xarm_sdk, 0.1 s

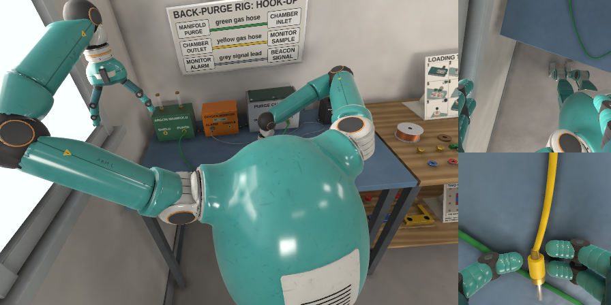R 356 -99 0, 2 8 -100, -99 14 -1, 22, tips 0 -20 129, 12 19 130, -12 19 131. L 280 338 426, 0 0 -100, 0 -100 0, 126, tips 0 75 145, 12 -74 147, -12 -74 147. Base. Camera -378 199 723, 77 -16 -62, -29 -95 -10
right.set_servo_cartesian([355.7, -98.6, -0.1, -179.3, 4.8, -98.2])
right.set_gripper_position(149)
right.move_thumb(0.0, -20.4, 129.2)
right.move_index(11.5, 18.6, 129.8)
right.move_middle(-11.5, 19.1, 130.8)
left.set_servo_cartesian([279.9, 338.3, 425.6, 180.0, 0.0, 0.0])
left.set_gripper_position(850)
left.move_thumb(0.0, 75.1, 145.4)
left.move_index(11.5, -74.1, 146.5)
left.move_middle(-11.5, -74.1, 146.5)
base.move(0.0, 0.0, 0.0)

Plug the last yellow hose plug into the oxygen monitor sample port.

right.set_servo_cartesian([355.7, -98.6, -0.1, -179.4, 4.9, -98.1])
right.set_gripper_position(85)
right.move_thumb(0.0, -15.4, 129.2)
right.move_index(11.5, 14.7, 130.9)
right.move_middle(-11.5, 14.2, 130.8)
left.set_servo_cartesian([280.0, 338.5, 425.7, 180.0, -0.1, 0.0])
base.move(0.2, 0.0, 0.0)
